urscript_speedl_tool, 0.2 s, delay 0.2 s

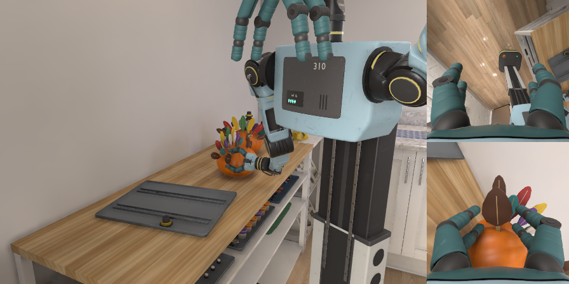R 78 469 1485, -87 0 49, 18 -93 32, 57, tips 18 -36 131, 19 36 131, -19 34 131, -19 -34 131. L 86 -8 457, 0 100 0, -53 0 85, 112, tips 19 66 131, 19 -66 131, -19 -66 131, -19 66 131. Base. Camera 587, 0 25 97, 100 1 0

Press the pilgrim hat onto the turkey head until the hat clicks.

speedl(in_tool([0.043, -0.016, -0.102, 0.26, 0.29, -0.30]), a=5) # right
rq_move(164) # right
set_thumb([0.000, 0.028, 0.000]) # right
set_index([0.000, -0.038, 0.000]) # right
set_middle([0.000, -0.027, 0.000]) # right
set_ring([0.000, 0.027, 0.000]) # right
speedl(in_tool([0.000, 0.000, 0.000, 0.00, 0.00, 0.00]), a=5) # left
rq_move(0) # left
set_thumb([0.000, 0.000, 0.000]) # left
set_index([0.000, 0.000, 0.000]) # left
set_middle([0.000, 0.000, 0.000]) # left
set_ring([0.000, 0.000, 0.000]) # left
set_base([0.000, 0.000, 0.00])
